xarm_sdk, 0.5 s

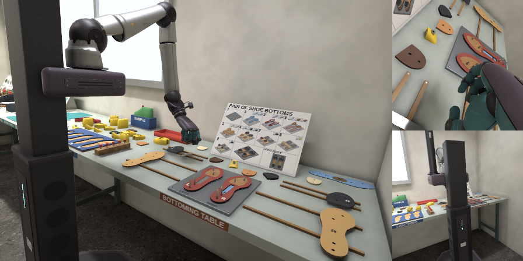R 435 -160 82, 0 0 -100, -4 -100 0, 13, tips 18 27 107, 17 67 108, 7 43 74, -10 40 66, -22 39 60. Base. Camera -324 -771 378, 77 59 -23, 62 -78 7
arm.set_servo_cartesian([435.2, -159.8, 82.2, 179.8, -0.1, -2.6])
arm.set_gripper_position(118)
arm.move_thumb(17.7, 26.7, 106.6)
arm.move_index(17.3, 66.7, 108.1)
arm.move_middle(6.5, 43.3, 74.1)
arm.move_ring(-9.9, 40.1, 65.9)
arm.move_little(-21.5, 39.1, 59.7)
base.move(0.0, 0.0, 0.0)

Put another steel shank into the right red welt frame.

arm.set_servo_cartesian([454.4, -108.4, 41.5, 179.8, 0.0, -4.5])
arm.set_gripper_position(116)
arm.move_thumb(17.7, 26.4, 107.5)
arm.move_middle(6.7, 43.4, 73.5)
arm.move_ring(-9.8, 40.3, 65.6)
arm.move_little(-21.3, 39.1, 59.8)
